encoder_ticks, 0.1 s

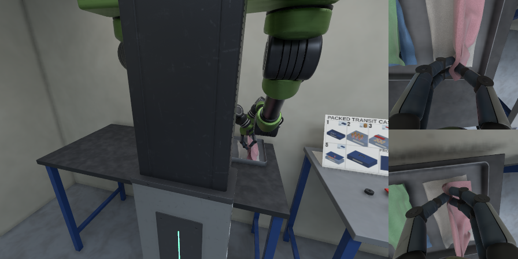R joints 0 36 62 34 -86 87, 728 -176 81, 22 -10 -97, -2 -99 10, 0, tips 0 -16 144, 12 0 145, -12 -3 145. L joints -35 20 85 34 -71 120, 533 -167 81, 16 -12 -98, -2 -99 11, 0, tips 0 9 146, 12 -5 147, -12 -5 147. Torso joints 696. Base. Camera -477 -129 577, 89 26 -38, 28 -96 1
2050,2456,2757,2437,1067,3042,0,0,-16,144,12,0,145,-12,-3,145,1648,2280,3014,2433,1235,3415,0,0,9,146,12,-5,147,-12,-5,147,696,0,0,2048

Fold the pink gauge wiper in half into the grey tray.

2044,2452,2757,2437,1077,3041,0,0,-14,143,12,0,144,-12,-5,144,1651,2275,3014,2435,1237,3410,0,0,0,143,12,2,144,-12,2,144,696,0,0,2048
